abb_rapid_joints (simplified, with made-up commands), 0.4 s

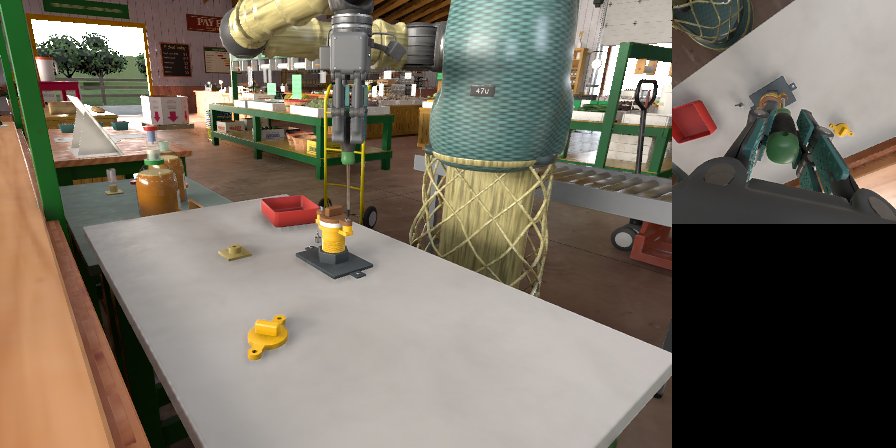R joints 91 40 95 104 -88 -95 -44, 732 -112 254, 0 0 -100, 95 32 0, 28. Torso joints 702. Camera 1374 209 331, -84 -45 -32, -48 88 2
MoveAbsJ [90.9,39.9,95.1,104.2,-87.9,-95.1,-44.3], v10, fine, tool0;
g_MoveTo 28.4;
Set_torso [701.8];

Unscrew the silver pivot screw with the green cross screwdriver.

MoveAbsJ [91.3,40.1,94.3,104.4,-87.9,-94.5,2.9], v10, fine, tool0;
g_MoveTo 15.1;
Set_torso [704.5];
